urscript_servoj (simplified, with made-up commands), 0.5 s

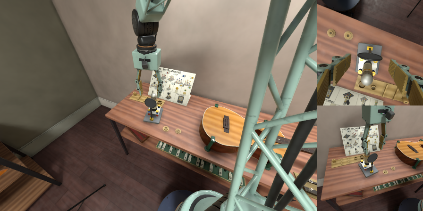R joints -21 14 113 -1 52 -142, 602 214 279, 2 0 -100, 30 96 1, 98. Torso joints 17. Base. Head -5 42. Camera 63 203 653, 74 -6 -67, -8 -100 0
servoj([-0.3632, 0.2445, 1.9735, -0.0108, 0.9005, -2.4709])
rq_move(112)
set_torso([0.017])
set_base([0.000, 0.000, 0.0000])
set_head([-0.0801, 0.7326])

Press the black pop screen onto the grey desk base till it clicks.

servoj([-0.3627, 0.2298, 1.9400, -0.0099, 0.9551, -2.4725])
set_base([0.000, 0.000, -0.0001])
